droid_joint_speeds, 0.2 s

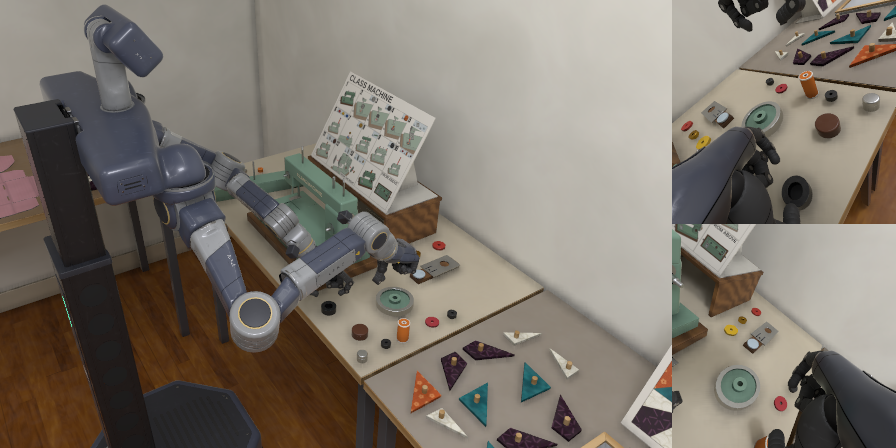R joints -97 -66 100 94 74 -61 -2, 501 -378 953, 3 11 -99, 99 16 5, 32, tips 16 14 108, 16 79 109, 7 44 74, -10 40 66, -21 39 59. L joints -15 54 -79 71 25 -58 67, 409 -241 829, -10 -18 -98, -87 49 0, 31, tips 16 -15 108, 16 -79 108, 6 -43 74, -10 -41 66, -21 -39 60. Torso joints 590. Base. Camera -243 -1283 1879, 45 70 -56, 84 -54 1

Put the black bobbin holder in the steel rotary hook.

[0.00, 0.00, 0.00, 0.00, 0.00, 0.00, 0.00, 0.66, 0.000, 0.000, 0.000, 0.000, 0.000, 0.000, 0.000, 0.000, 0.000, 0.000, 0.000, 0.000, 0.000, 0.000, 0.000, -0.05, -0.10, -0.02, -0.16, -0.09, 0.16, 0.02, 0.67, 0.000, 0.000, 0.000, 0.000, 0.000, 0.000, 0.000, 0.000, 0.000, 0.000, 0.000, 0.000, 0.000, 0.000, 0.000, 0.000, 0.000, 0.000, 0.00]
